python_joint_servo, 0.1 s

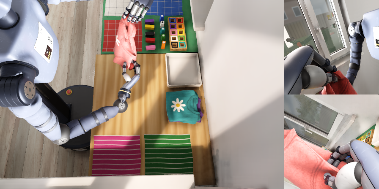R joints 7 16 -32 87 131 -44 -11, 440 46 977, -30 92 26, 95 31 0, 20, tips 16 34 122, 21 68 125, 4 70 125, -13 70 122, -27 71 109. L joints 68 22 -30 75 131 -108 -34, 451 94 1264, -54 -35 -77, 26 80 -54, 0, tips 13 -44 125, 23 -52 126, 2 -52 127, -13 -47 122, -28 -49 109. Torso joints 775. Base. Camera 487 -534 1985, 2 37 -93, 100 -3 1
right.servo_j([0.127, 0.285, -0.555, 1.517, 2.282, -0.765, -0.199])
right.gripper.move(0.020)
right.move_thumb(0.016, 0.034, 0.122)
right.move_index(0.021, 0.068, 0.125)
right.move_middle(0.004, 0.070, 0.125)
right.move_ring(-0.013, 0.070, 0.122)
right.move_little(-0.027, 0.071, 0.109)
left.servo_j([1.178, 0.382, -0.527, 1.315, 2.291, -1.893, -0.592])
left.gripper.move(0.000)
left.move_thumb(0.013, -0.044, 0.125)
left.move_index(0.023, -0.052, 0.126)
left.move_middle(0.002, -0.052, 0.127)
left.move_ring(-0.013, -0.047, 0.122)
left.move_little(-0.028, -0.049, 0.109)
torso.move(0.775)
base.move(0.000, 0.000, 0.000)

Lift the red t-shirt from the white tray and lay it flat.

right.servo_j([0.126, 0.286, -0.553, 1.517, 2.283, -0.768, -0.199])
right.gripper.move(0.011)
right.move_thumb(0.016, 0.038, 0.121)
right.move_index(0.021, 0.064, 0.124)
right.move_middle(0.004, 0.067, 0.124)
right.move_ring(-0.013, 0.064, 0.122)
right.move_little(-0.027, 0.067, 0.109)
left.move_thumb(0.020, -0.080, 0.107)
left.move_index(0.018, -0.031, 0.116)
left.move_middle(0.005, -0.039, 0.120)
left.move_little(-0.027, -0.050, 0.109)
